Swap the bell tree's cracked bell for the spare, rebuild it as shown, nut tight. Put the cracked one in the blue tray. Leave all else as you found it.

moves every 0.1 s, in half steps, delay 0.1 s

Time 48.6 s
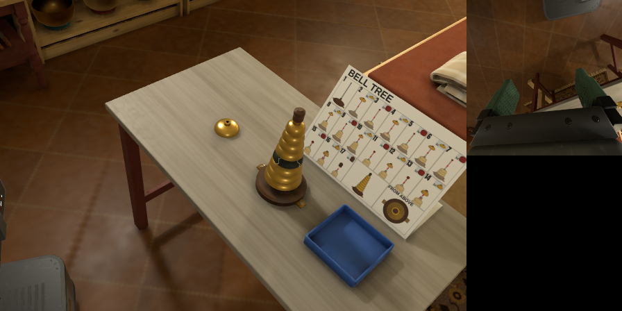C547 R409674343500600499473501596094e338619389

hold
R500496500
R500482500e500482500
R500466500e500464500
R500452500e500454500
R500446500e500456500
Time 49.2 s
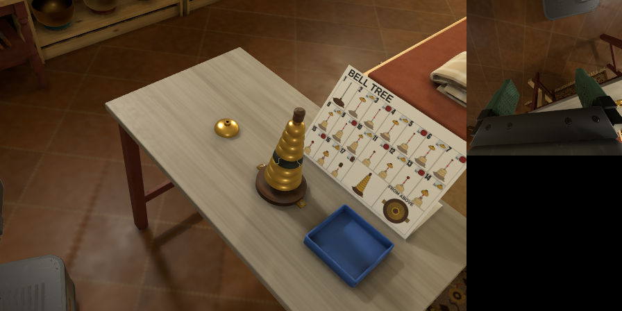C547 R408668343500600499473501596094e338614389

R500448500e500456500
R500456500e500456500
R500458500e500456500
R500456500e500456500
R500460500e500456500
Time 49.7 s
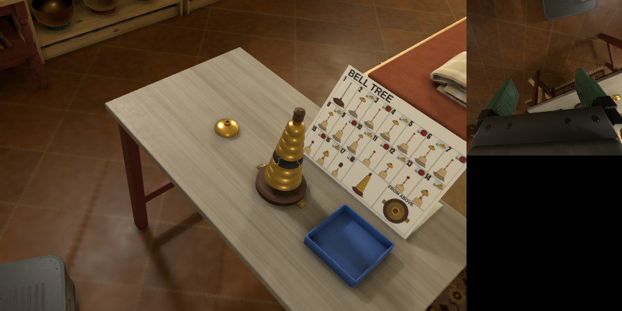C547 R408655343500600499473501596094e338602389

R500472500e502458499
hold
hold
hold
hold
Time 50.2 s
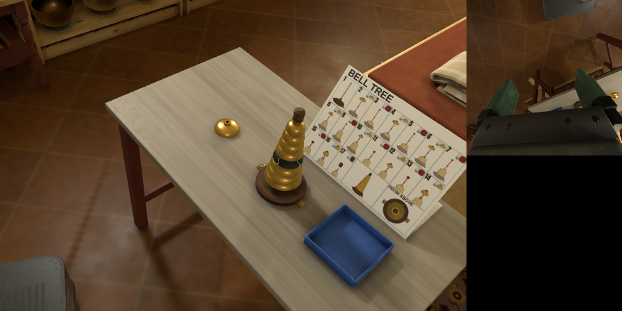C547 R408652343500600499473501596094e338597389

hold
B501500500
B506500501
B516500504
B527500506
B537500509
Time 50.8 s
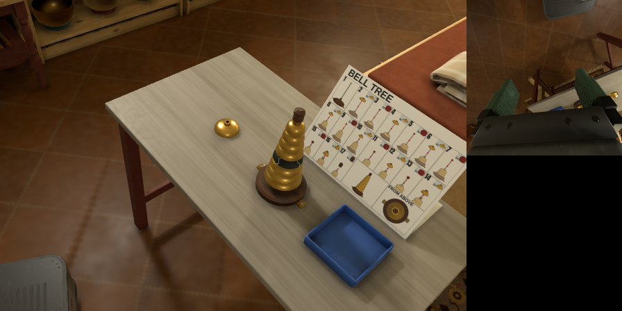C547 R412652344500600499473501596094e344597391

B546500511
B554501513
B562501515
R503500501 B566501515
B570501515
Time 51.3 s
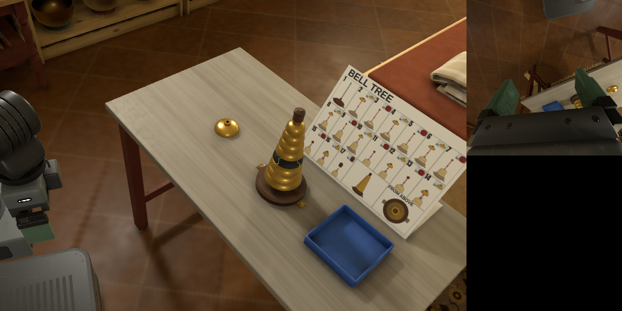C547 R440652356500600499468501595094e371597400

B571501515
B570501515
B568501515
B564501515
B558501513
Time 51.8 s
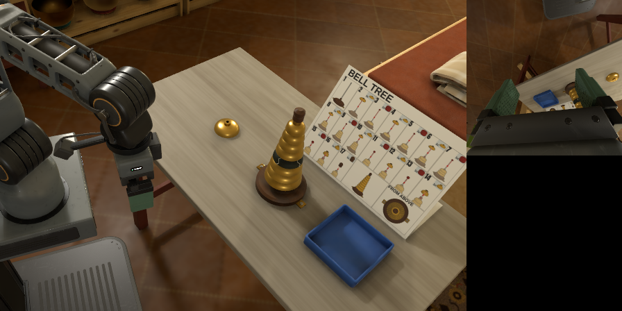C547 R476652373500600499463501593094e403597413

B551501511
B543501509
B533500506
B522500503
B511500502
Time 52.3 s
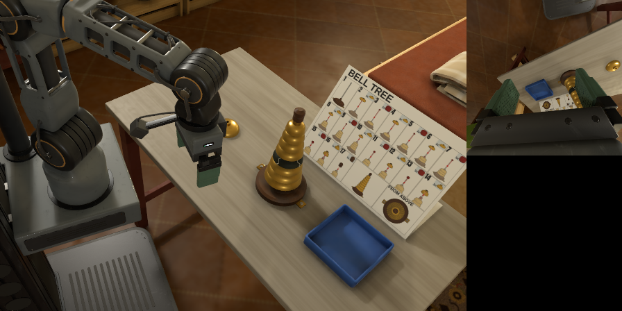C547 R498652385500600499460501592094e422597422

hold
hold
hold
hold
R510500511500502500460
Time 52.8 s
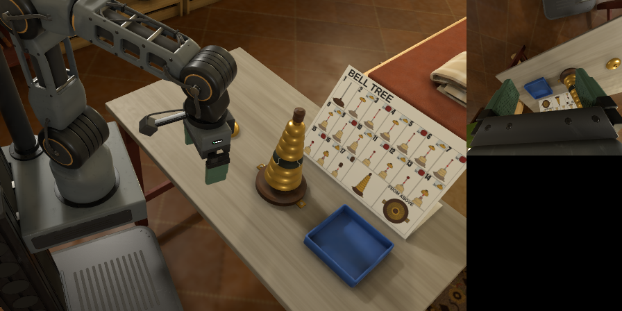C547 R499652386500600499460501592094e423597422

R522500524502506499460
R538502541502518499460
R550504554500532500500
R558504566500554500460
R561504569500572500460
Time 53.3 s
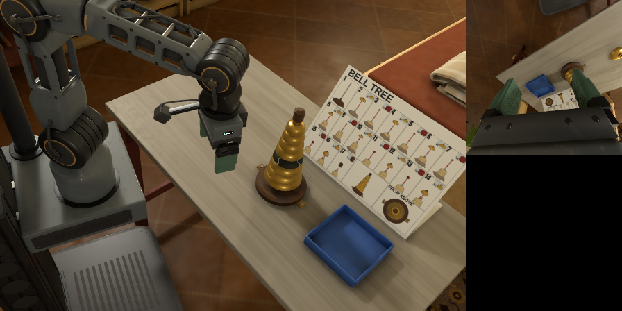C547 R508652395500600499476501597076e428597420

R559504564502580499466
R554504559502582499500
R550504554502584499500
R546504551500584500500
R543504548500584500500
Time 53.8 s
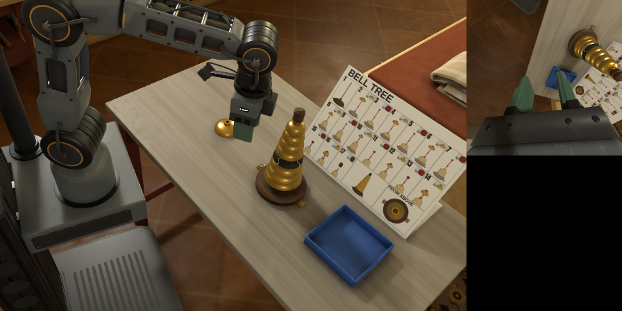C547 R522653411500600500546500589038e439598419

R542504546500584500500
R542504546502584499500
R542504546502584499500
R542504546500584500500
R543504548500584500500
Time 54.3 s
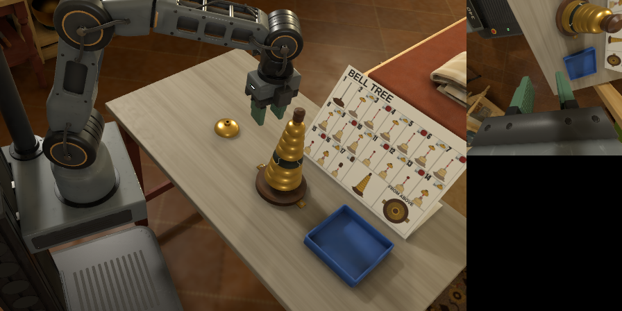C547 R533654423500600500594500533038e450600421

R546506551500584500500
R548508555500582500500
R554510561500582500500
R560512565500580500500
R560516565500564500500
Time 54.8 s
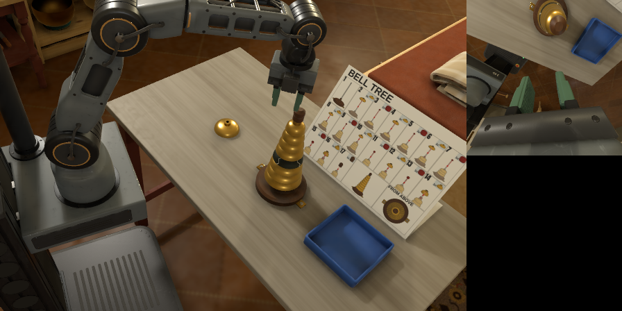C547 R546656438500600500592500460038e465607426

R554518559501546497500
R540520545501526497500
R525518529500512500500
R513512512
hold
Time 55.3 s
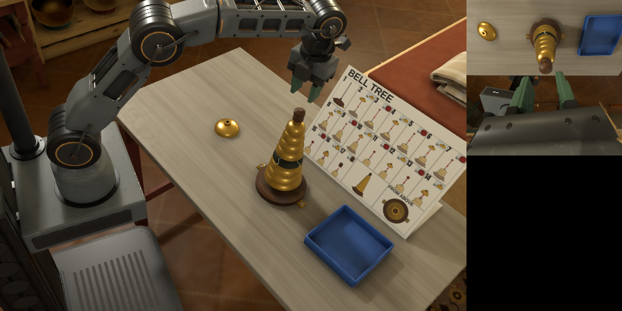C547 R557660450499600500576500435038e475615431

hold
hold
R499510498
R499522496
R496536495
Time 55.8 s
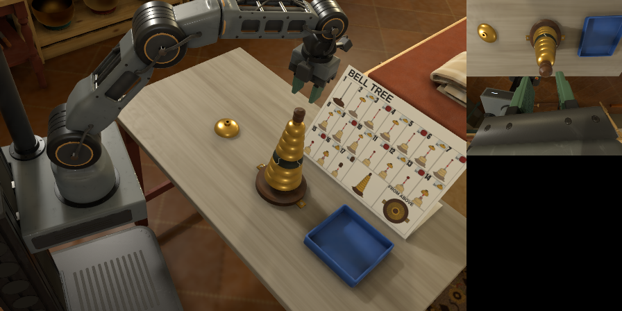C547 R557662450500600500576500435038e474614431

R496544495
R495550493
R497550492
R497542492
R496530495
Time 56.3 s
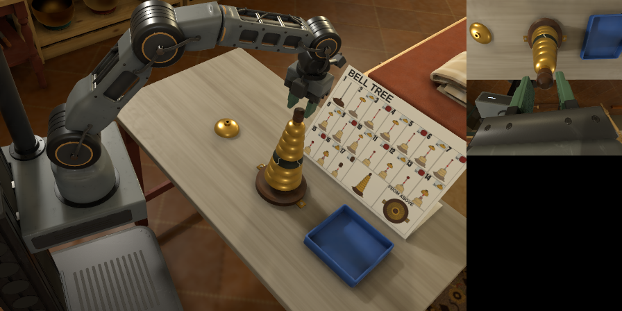C547 R556674448500600500576500435038e474614431

hold
R500504500
hold
hold
R500500500502500499481
hold
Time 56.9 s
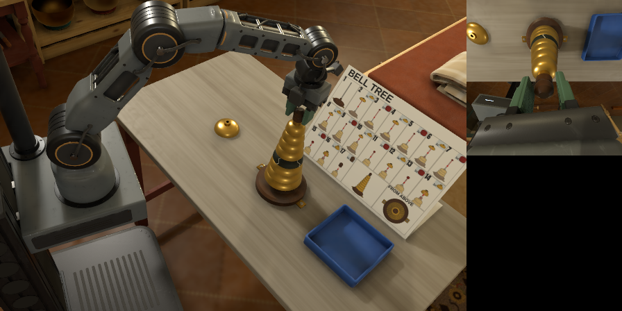C547 R556676448500600500576500435038e474614430

hold
hold
hold
hold
hold
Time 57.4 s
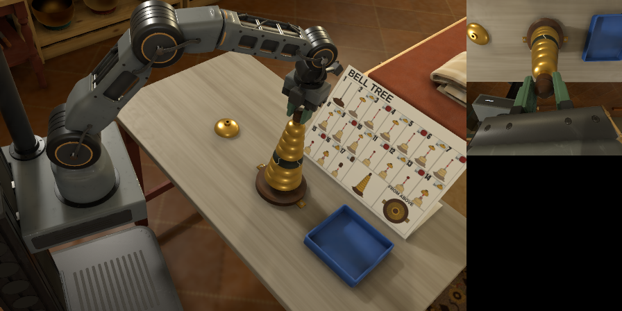C547 R556676448500600501576500435028e474614430

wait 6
R502500499
hold
hold
R502498499499454498500
R502498499499408498500
R502498499499384498500
R502498499499382498500
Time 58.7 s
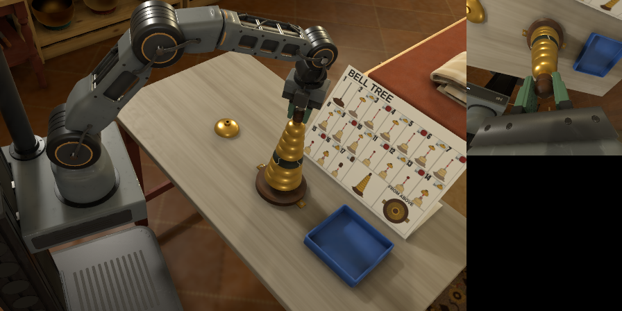C547 R555676448500600500598500481028e474614430

R502498499499384498500
R502498499501384497500
R504498499501384497500
R504498499501384497505
R504498499501384497500
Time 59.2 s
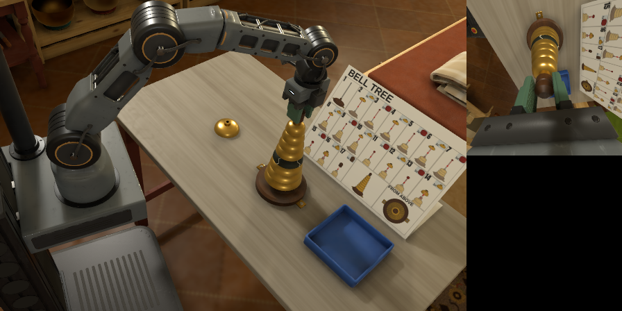C547 R555676448499600500567501574028e474614431

R504498499501384497500
R504498499503384497500
R504498499503384497500
R502498499502384499500
R502498499502384499500
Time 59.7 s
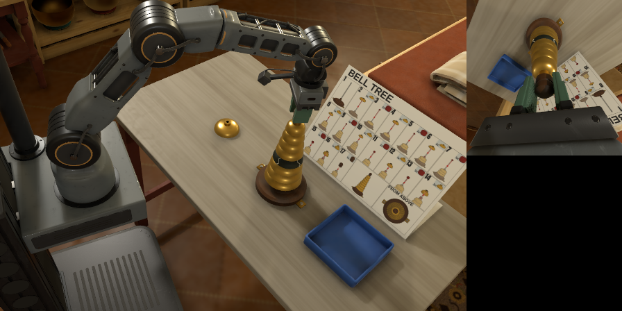C547 R555676448500600500470500595028e474614430

R502498499502384499500
R502498499501384497500
R502498499501384497500
R502498499500384500500
R502498499499384498500
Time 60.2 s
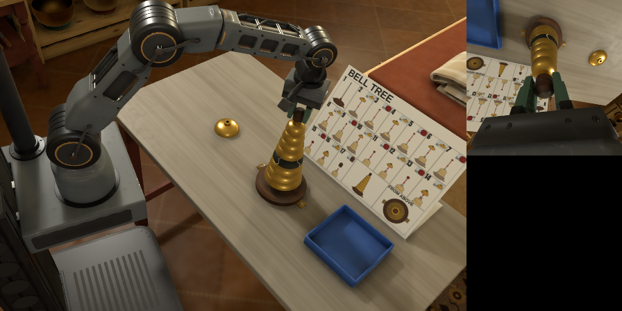C547 R555676448500600500403500523028e474614430

R502498499499386498500
R502498499500386500500
R502498499501386497500
R502498499501384497500
R502498499499384498500
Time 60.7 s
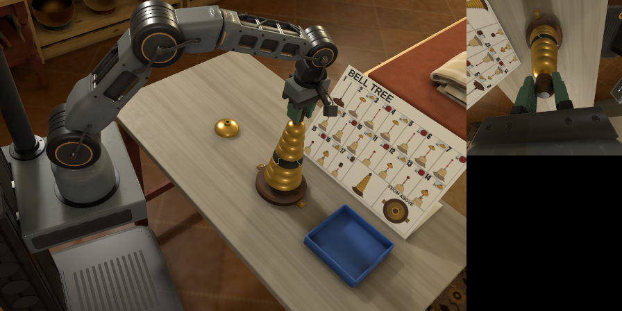C547 R555676448500600500430500428028e474614430

R502498499499384498500
R502498499501392497510
R502498499502428499508
R502498499500468500500
hold
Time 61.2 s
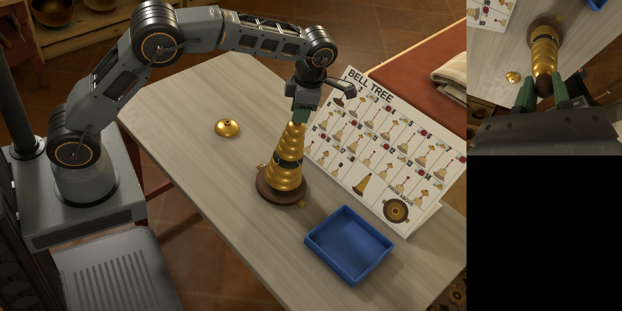C547 R556676448500600500497500400028e474614430

hold
hold
hold
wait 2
R500500500500546500500
R500500500500592500500
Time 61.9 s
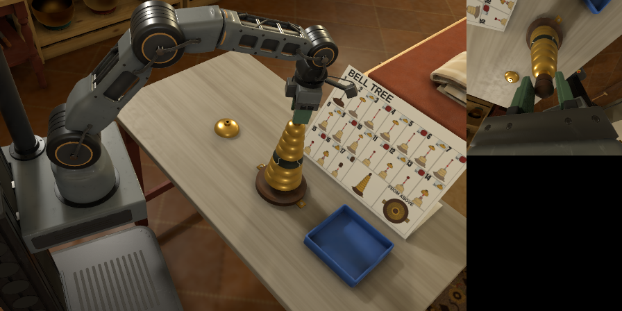C547 R556676447500600500486500401036e474614430

R500500500500614500500
R500500500500614500500
R500500500500614500500
R500500500501616502500
R500500500501616502500
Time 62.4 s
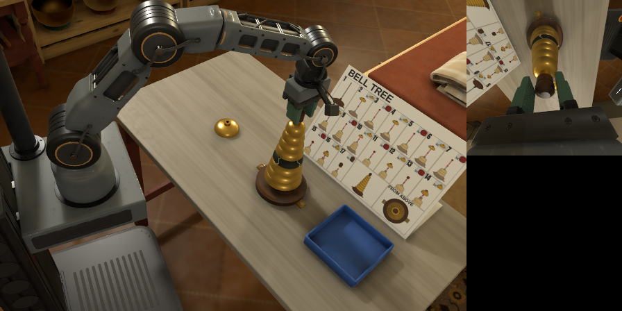C547 R556676448500600500408500461036e474614430

R500500500500614500500
R500500500500614500500
R500500500501616502500
R500500500501616502500
R500500500499614503500
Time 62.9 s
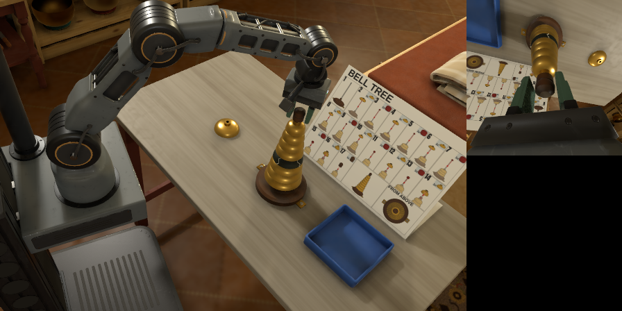C547 R556676448500600501419500559036e474614430

R500500500498614501500
R500500500500614500500
R500500500500616500500
R499500498500616500500
R500500500501616502500
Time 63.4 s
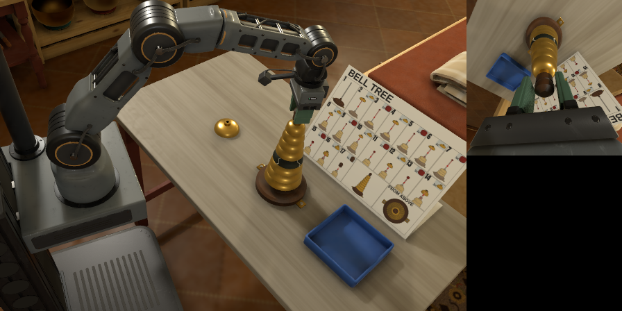C547 R556676447500600500509500600036e474614430

R500500500501616502500
R500500500500614500500
R500500500500614500500
R500498500500614500500
R500500500500616500500
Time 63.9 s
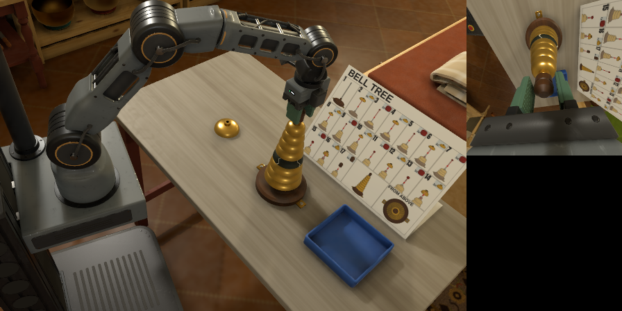C547 R556676448500600500590500544036e474614430

R500500500500616500500
R500500500501614502500
R500500500501614502500
R500500500500616500500
R500500500500616500500
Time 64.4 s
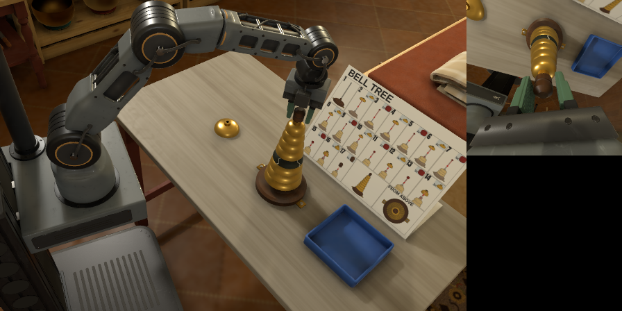C547 R556676447500600500584500445036e474614430

R500500500500608500487
R500500500500570500500
R500500500500522500500
R500500500500462500500
R501500497500414500500
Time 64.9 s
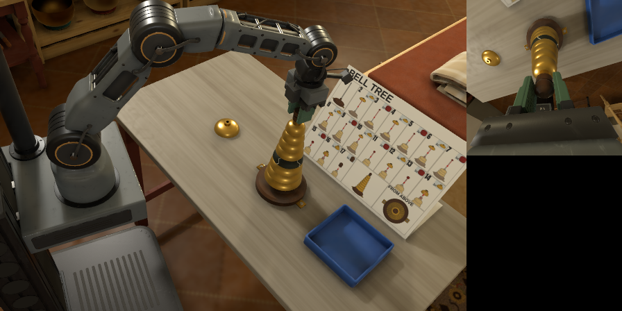C547 R556676448501600500555500416029e474613430

R501500497500390500500
R501500497499384498500
R501500497499384498500
R501500497499384498500
R503500497499384498500
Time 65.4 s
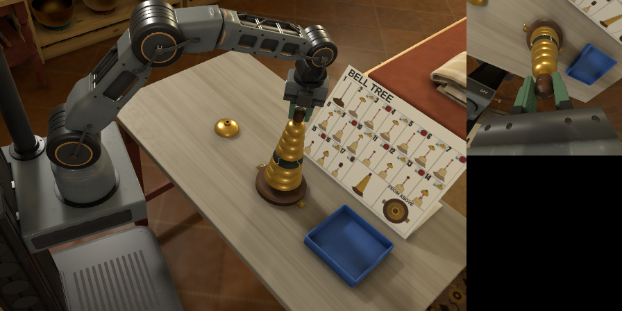C547 R555676448500600500600500501028e474613430

R503500497499382498500
R503500497499384498500
R503500497499384498500
R503500497501384497500
R503500497501384497500
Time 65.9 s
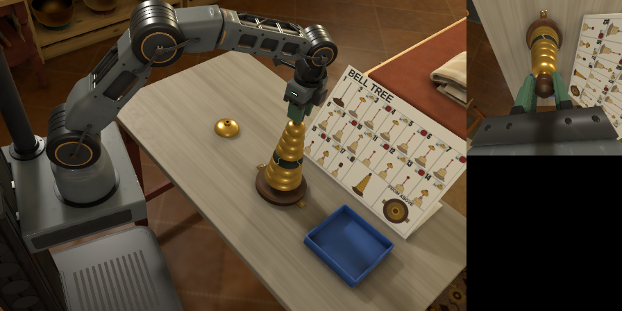C547 R555676448500600500550500586028e474614430

R503500497501384497500
R503500497500382500500
R504500499500382500500
R504500499499384498500
R504500499501384497500
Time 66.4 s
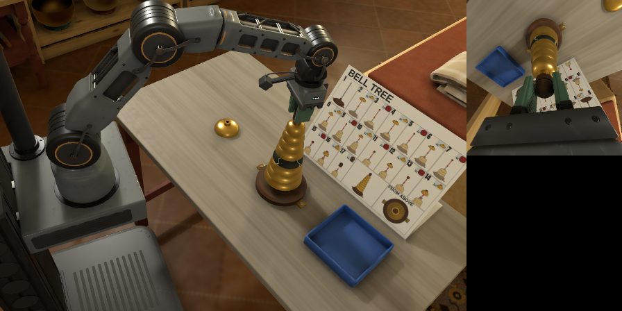C547 R555676448500600500452500588028e474614430

R504500499501382497500
R504500499499384498500
R504500499499384498500
R502500499499384498500
R502500499499382498500
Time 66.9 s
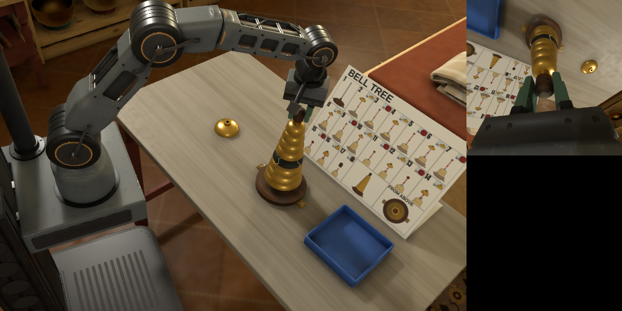C547 R555676447500600500400500504028e474614430

R502500499499382498500
R502500499501384497500
R502500499501386497500
R502500499501386497500
R502500499502384499500
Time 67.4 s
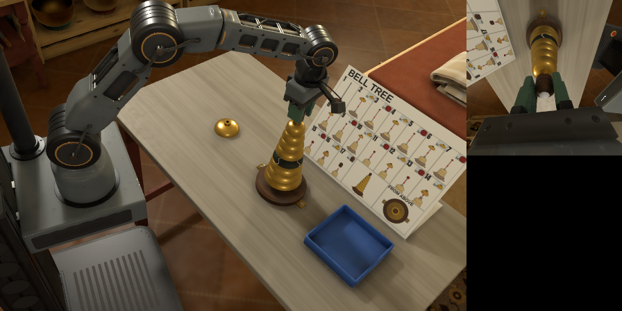C547 R556676448500600500446500416028e474614430

R502500499502390499510
R502500499502428499508
R502500499499470498500
hold
R502500499502500499500
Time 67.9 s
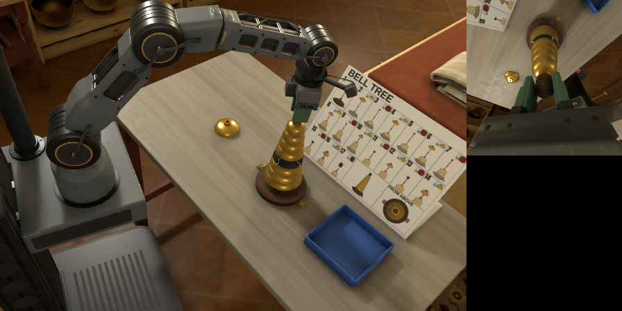C547 R556676448500600499497499400034e474614431

hold
R500500500500500500500
hold
hold
R498500501500546500500
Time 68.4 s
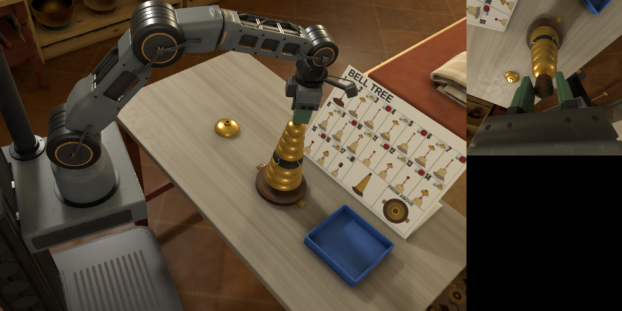C547 R556676447500600500497500400036e474614430

R498500501500592500500
R500498500500614500500
R500498500501614502500
R500500500501616502500
R500502500500616500500
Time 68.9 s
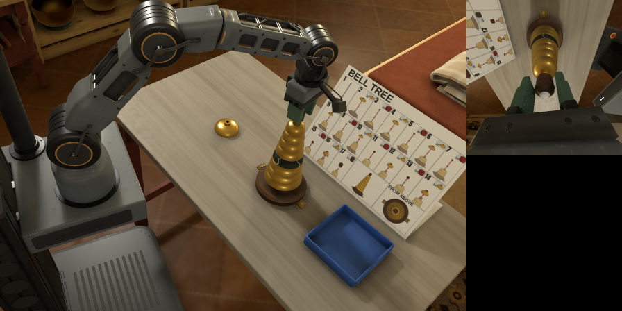C547 R556676448500600500418500443036e474614430

R500500500500614500500
R500498500500614500500
R500500500501616502500
R500500500501616502500
R500500500501614502500
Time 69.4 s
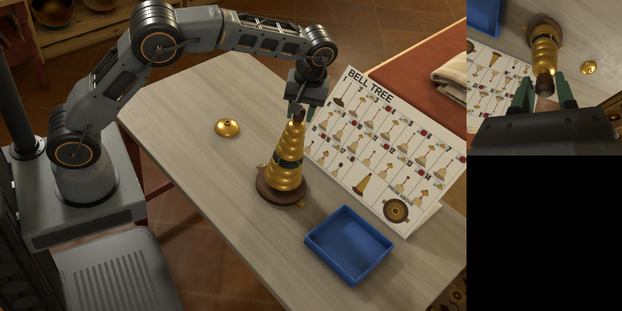C547 R556676448500600500409500541036e474613430

R499500498498614501500
R500500500498614501500
R500500500500616500500
R500500500501616502500
R500500500501614502500
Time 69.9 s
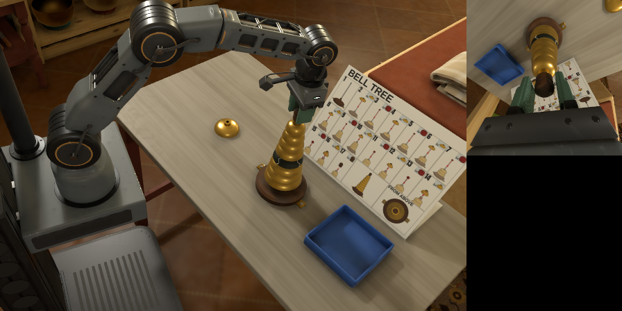C547 R556676447500600500489500599036e474614430

R500500500500614500500
R500500500500616500500
R500500500500616500500
R502500499500614500500
R500500500500614500500
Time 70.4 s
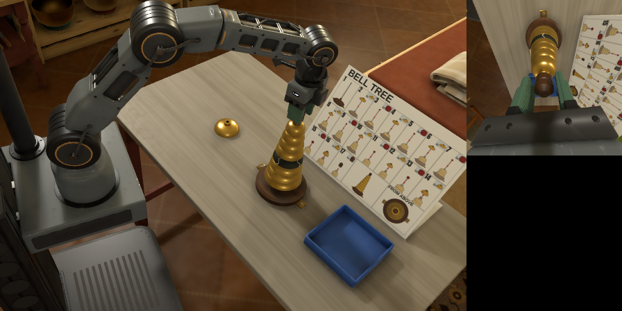C547 R556676448500600500579500561036e474614430

R500500500500616500500
R500500500501616502500
R500500500501614502500
R500500500500614500500
R500500500500616500500
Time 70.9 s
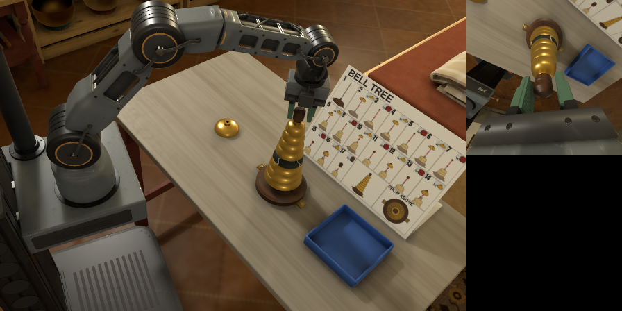C547 R556676447500600500593500463036e474614430

R500500500500616500500
R500500500500608500487
R500500500500570500500
R500498500500522500500
R500500500500462500500
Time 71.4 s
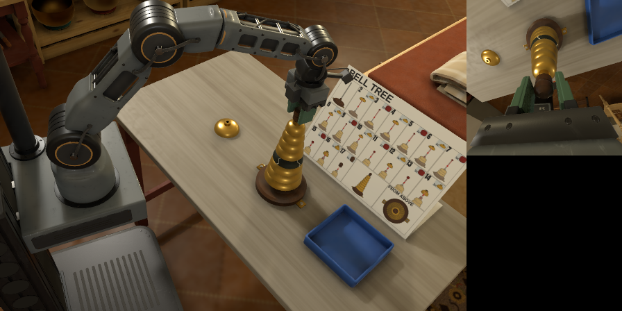C547 R556676448501600500546500411030e474613430

R499500498500414500500
R501500497500390500500
R501500497500384500500
R501500497499384498500
R501500497499384498500
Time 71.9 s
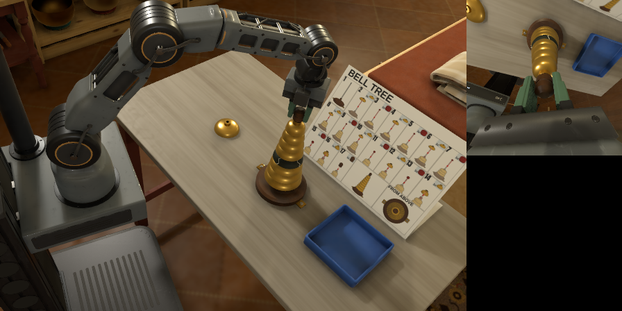C547 R556676448500600500598500481028e474614430

R502500495499384498500
R503500497499384498500
R503500497499384498500
R503500497501384497500
R503500497501384497500
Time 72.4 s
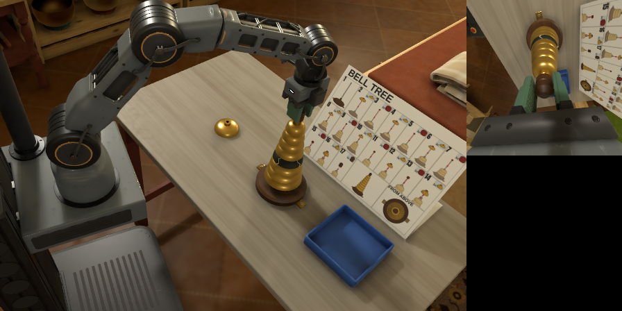C547 R555676448500600500566500575028e474614430

R503500497501386497500
R503500497499384498500
R504498499499384498500
R504498499499384498500
R504498499501384497500
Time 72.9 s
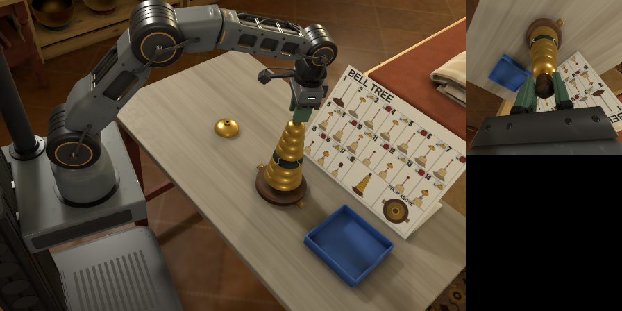C547 R555676448500600500471500596028e474613430

R504498499501384497500
R504498499499384498500
R504498499500384500500
R504498499499384498500
R502498499499384498500
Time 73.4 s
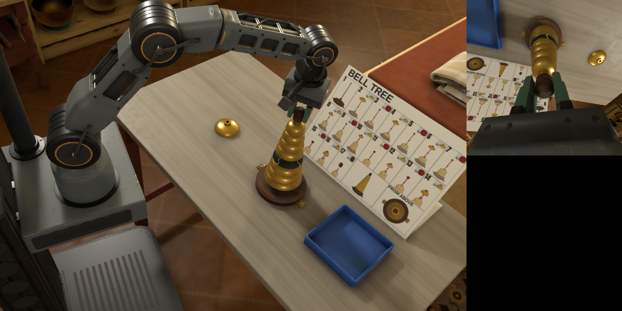C547 R555676447500600500403500523028e474613430

R503498501499384498500
R503498501501384497500
R502498499501384497500
R502498499501386497500
R502498499499386498500
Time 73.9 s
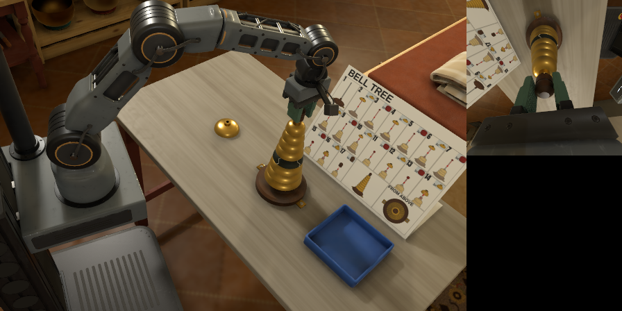C547 R556675447500600500430500428028e474614430

R502498499502386499500
R500498500502392499510
R500498500502428499508
R500500500499468498500
hold
